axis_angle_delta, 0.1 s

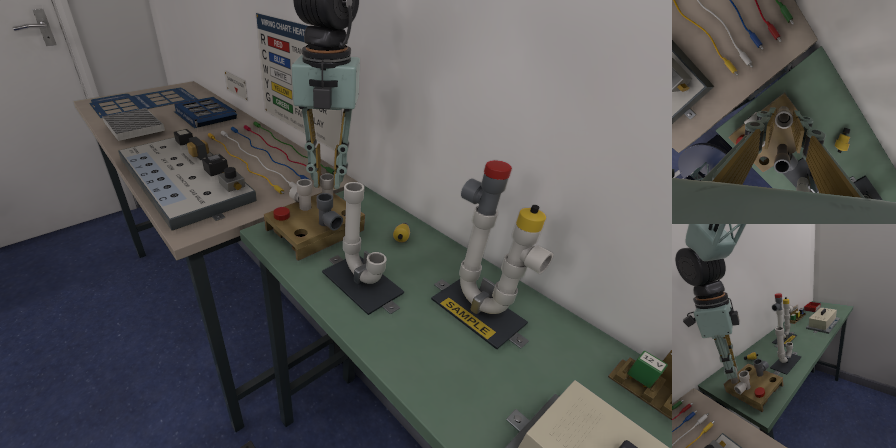R 968 130 103, 0 0 -100, 70 -71 0, 31. Camera 512 -493 517, 50 65 -58, 79 -61 1

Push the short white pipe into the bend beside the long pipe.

position: 0.0 0.0 2.2; rotation: 0.14 -0.54 -0.83 0.1; gripper: 1.9
